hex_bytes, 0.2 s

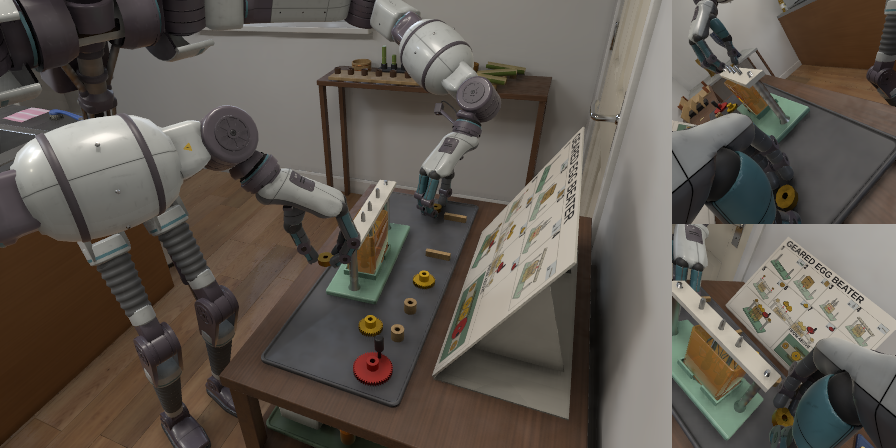R -53 472 644, 4 100 -1, 100 -4 -9, 19, tips 22 40 152, 33 80 154, 9 80 154. L 198 578 959, -2 100 -3, 66 4 75, 38, tips 21 -29 153, 33 -87 155, 9 -87 154. Base. Camera 605, -4 54 84, 100 6 0

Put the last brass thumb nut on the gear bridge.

7FF80678D81880B640F618008008008008008008008008007FC80080A800800800AE6800800800800800800800800800800800800
